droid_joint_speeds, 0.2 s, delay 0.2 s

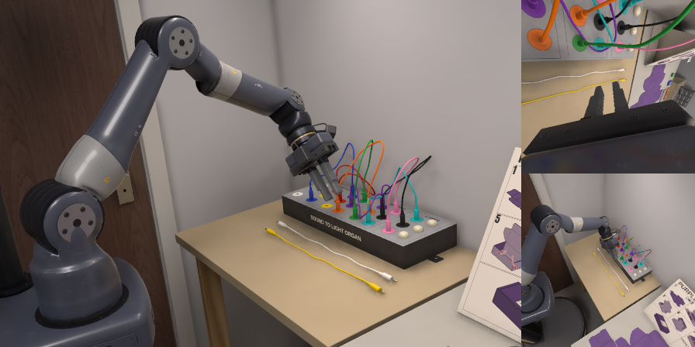R joints -19 50 67 -40 73 4, 607 42 139, 13 -60 -79, 47 -66 58, 19. Torso joints 535. Base. Camera 61 -956 554, 34 89 -30, 91 -39 -11

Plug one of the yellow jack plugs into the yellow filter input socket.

[0.17, 0.10, 0.12, -0.22, -0.02, -0.94, 0.83, 0.000, 0.000, 0.000, 0.00]
